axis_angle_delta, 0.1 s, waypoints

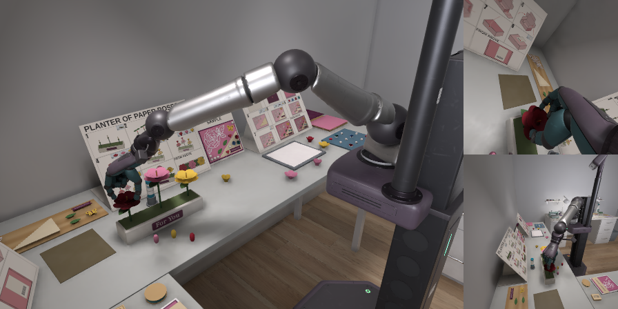R 491 608 147, 4 1 -100, 68 73 4, 30, tips 14 16 124, 15 78 125, 6 44 73, -10 40 65, -22 39 59. Base. Camera -281 906 645, 67 -60 -44, -68 -74 -2

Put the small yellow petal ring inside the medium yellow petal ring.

position: 0.0 0.0 -0.1; rotation: 0.71 0.51 0.49 0.1; gripper: 3.0; thumb: 0.0 0.0 0.0; index: 0.0 0.1 0.0; middle: 0.0 0.0 0.0; ring: 0.0 0.0 0.0; little: 0.0 0.0 0.0
base: 0.0 -0.1 0.0
